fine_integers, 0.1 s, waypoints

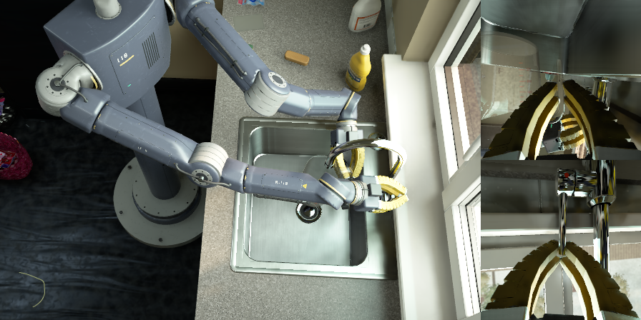R 914 184 1069, 65 65 -40, -66 74 14, 0. L 751 192 949, 60 -71 -37, 69 69 -22, 6. Camera 915 -531 2457, -28 34 -90, 78 63 -1
91415,18363,106873,-6328,19303,6017,0,75136,19202,94900,6327,19230,-7233,614

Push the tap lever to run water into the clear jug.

89642,17098,106266,-6947,19923,5887,0,75097,19161,94962,6335,19258,-7294,26
